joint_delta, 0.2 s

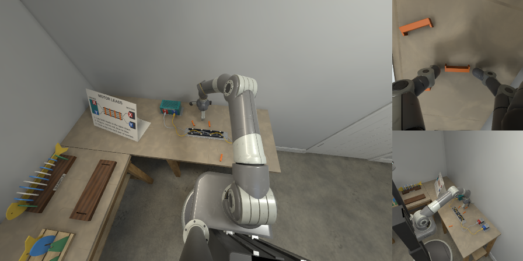R joints -7 66 20 70 -40 54 7, 704 219 830, 2 1 -100, 98 20 2, 64, tips 0 -47 176, 30 126 156, 0 40 178, -30 126 156. Torso joints 839. Base. Camera 8 167 1693, 52 8 -85, 15 -99 0

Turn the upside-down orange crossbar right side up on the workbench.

R610523594514555470412500t500500500i500500500m500500500r500502498 B500500500
